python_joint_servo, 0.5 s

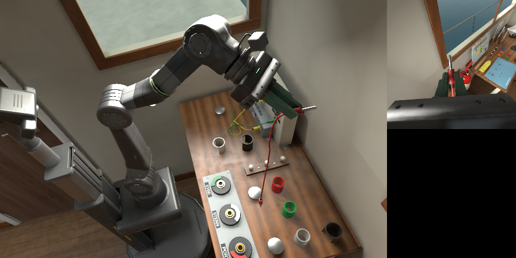R joints 15 16 33 -27 79 -156, 517 -285 1506, 58 -61 -53, -72 -69 0, 12. Torso joints 396. Camera 296 -598 1940, 3 62 -79, 96 -25 -16
arm.servo_j([0.261, 0.277, 0.571, -0.467, 1.380, -2.731])
arm.gripper.move(0.012)
torso.move(0.396)

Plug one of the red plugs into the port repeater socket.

arm.gripper.move(0.000)
